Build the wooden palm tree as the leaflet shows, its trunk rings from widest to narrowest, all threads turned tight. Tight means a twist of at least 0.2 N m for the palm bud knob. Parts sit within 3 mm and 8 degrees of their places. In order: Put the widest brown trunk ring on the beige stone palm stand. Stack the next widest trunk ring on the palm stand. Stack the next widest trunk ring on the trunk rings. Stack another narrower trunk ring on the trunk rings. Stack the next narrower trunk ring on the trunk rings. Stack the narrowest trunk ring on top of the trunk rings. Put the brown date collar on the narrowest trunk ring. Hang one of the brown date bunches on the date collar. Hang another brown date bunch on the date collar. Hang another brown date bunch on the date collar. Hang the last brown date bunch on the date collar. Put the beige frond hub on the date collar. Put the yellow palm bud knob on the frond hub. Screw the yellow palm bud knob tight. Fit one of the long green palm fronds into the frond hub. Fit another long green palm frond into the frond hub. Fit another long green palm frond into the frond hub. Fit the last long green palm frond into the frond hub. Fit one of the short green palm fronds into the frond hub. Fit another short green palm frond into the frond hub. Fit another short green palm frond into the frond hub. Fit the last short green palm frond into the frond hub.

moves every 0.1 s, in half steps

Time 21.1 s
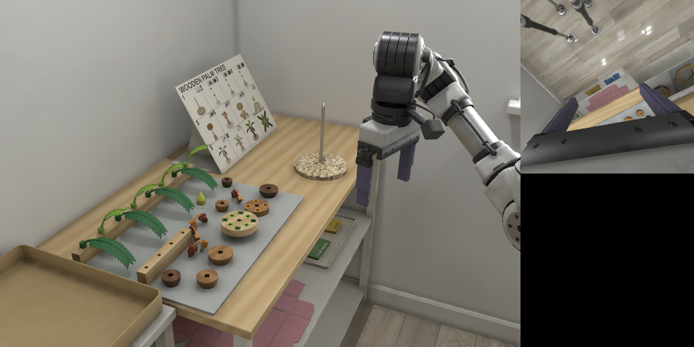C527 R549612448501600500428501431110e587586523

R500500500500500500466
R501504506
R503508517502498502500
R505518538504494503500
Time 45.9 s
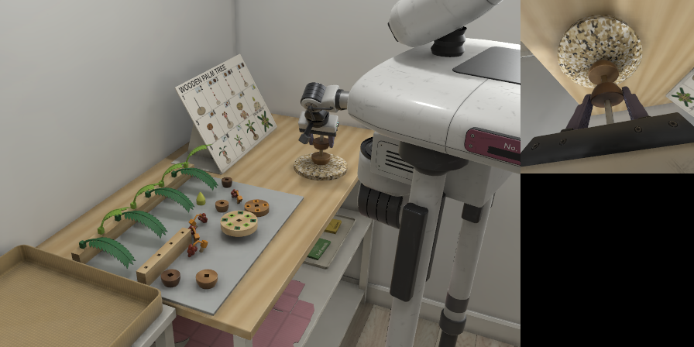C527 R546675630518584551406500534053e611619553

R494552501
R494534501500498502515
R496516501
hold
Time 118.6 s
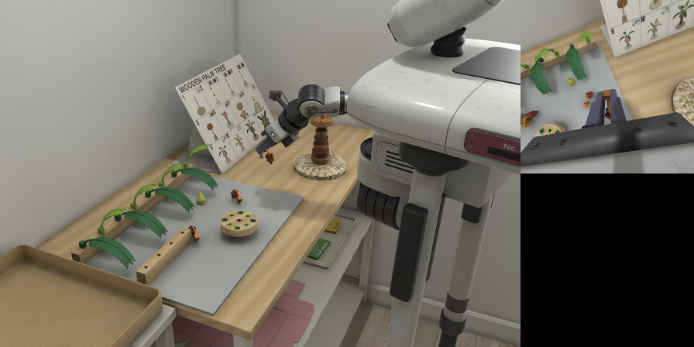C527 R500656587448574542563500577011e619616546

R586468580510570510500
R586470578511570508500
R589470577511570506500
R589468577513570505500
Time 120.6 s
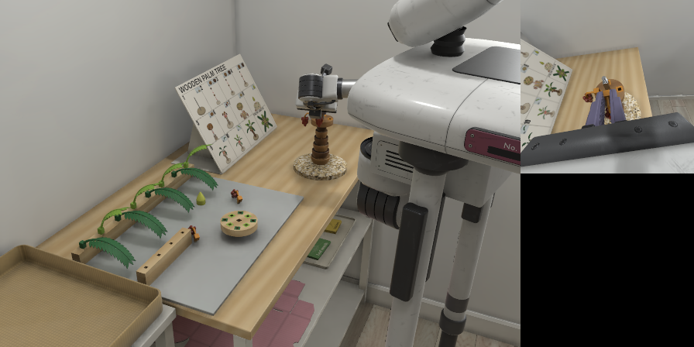C527 R543644623522557579596500473011e615605546

R500516500
R500512500
R500512500
hold
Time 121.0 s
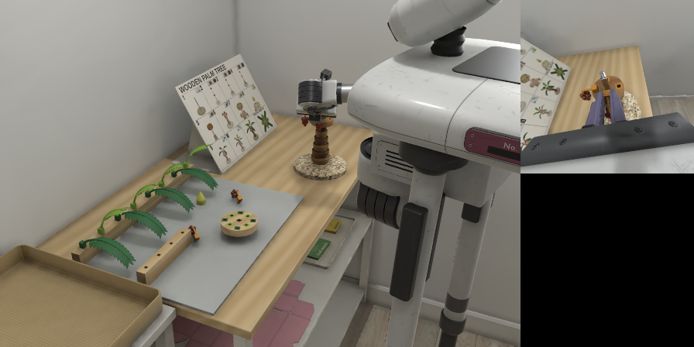C527 R543647622522556580596500473011e615606547

hold
hold
R500504500
R500510500
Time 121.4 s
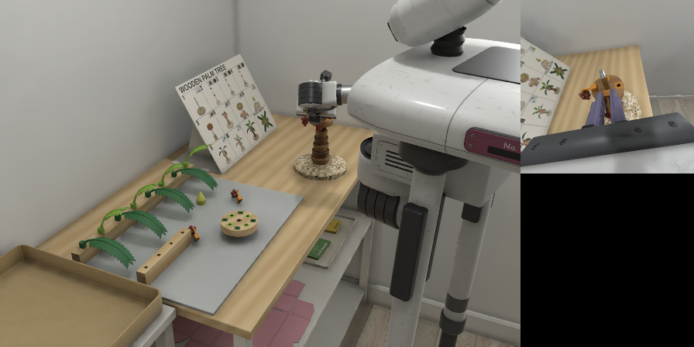C527 R543647622522556580596500473011e615607547

R500512500
R500512500500500500513
hold
hold
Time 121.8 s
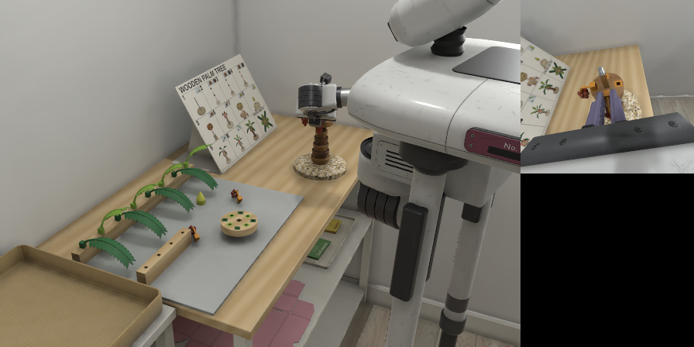C527 R543649622522556580596500473012e615608547

hold
hold
hold
hold
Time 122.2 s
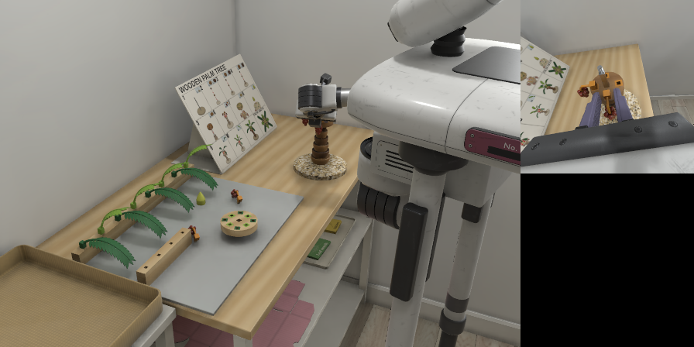C527 R543649622522556580596500473024e615608547

hold
R496494489
R491486474
R477482451498496502500
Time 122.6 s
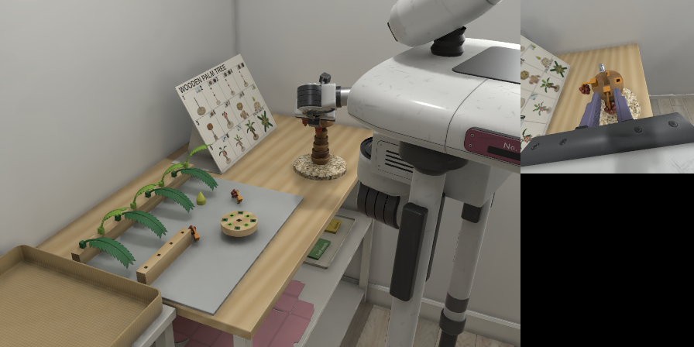C527 R542648619522556580596500473024e615607547

R460488433493490503508
R439512427487482502500
R423538426483474503500e480508516
R415552426481470502500
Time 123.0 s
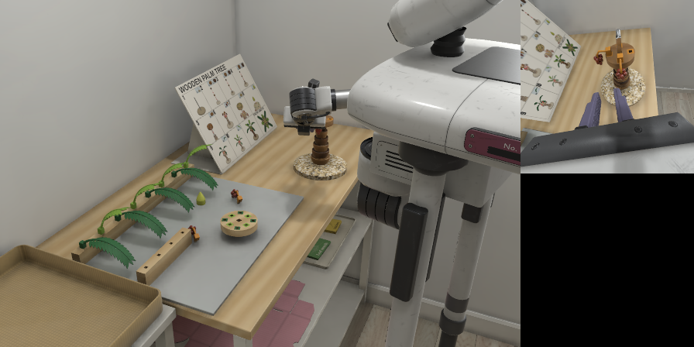C527 R531650606512563577599500485025e613607548

R417554426481470502500
R415554426482470500500
R417554424482468500500
R415552424480468498500
